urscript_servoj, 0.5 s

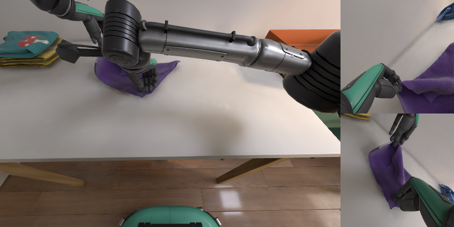R joints 111 13 -83 102 54 -92 80, 542 91 816, 0 -1 -100, 100 10 0, 0, tips 12 49 122, 21 48 125, 2 48 124, -12 47 121, -28 49 109. L joints -33 127 61 97 87 -49 36, 680 217 887, 11 -3 -99, -97 20 -12, 0, tips 15 -42 125, 22 -57 125, 5 -54 126, -13 -49 122, -28 -51 110. Torso joints 81. Base. Head 0 32. Camera 245 0 1086, 59 0 -80, 0 -100 0
servoj([1.9410, 0.2219, -1.4487, 1.7777, 0.9485, -1.6096, 1.4026]) # right
rq_move(255) # right
set_thumb([0.012, 0.049, 0.122]) # right
set_index([0.021, 0.048, 0.125]) # right
set_middle([0.002, 0.048, 0.124]) # right
set_ring([-0.012, 0.047, 0.121]) # right
set_little([-0.028, 0.049, 0.109]) # right
servoj([-0.5819, 2.2164, 1.0604, 1.6869, 1.5144, -0.8607, 0.6246]) # left
rq_move(255) # left
set_thumb([0.015, -0.042, 0.125]) # left
set_index([0.022, -0.057, 0.125]) # left
set_middle([0.005, -0.054, 0.126]) # left
set_ring([-0.013, -0.049, 0.122]) # left
set_little([-0.028, -0.051, 0.110]) # left
set_torso([0.081])
set_base([0.000, 0.000, 0.0000])
set_head([-0.0014, 0.5589])

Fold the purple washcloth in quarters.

servoj([1.9389, 0.2219, -1.4509, 1.7769, 0.9483, -1.6084, 1.4023]) # right
set_thumb([0.020, 0.077, 0.105]) # right
set_index([0.019, 0.029, 0.115]) # right
set_middle([0.005, 0.040, 0.120]) # right
set_ring([-0.012, 0.048, 0.121]) # right
servoj([-0.6387, 2.2669, 1.0227, 1.5941, 1.5028, -0.8426, 0.6634]) # left
set_thumb([0.020, -0.077, 0.105]) # left
set_index([0.020, -0.039, 0.118]) # left
set_middle([0.005, -0.041, 0.120]) # left
set_base([0.000, 0.000, 0.0001])
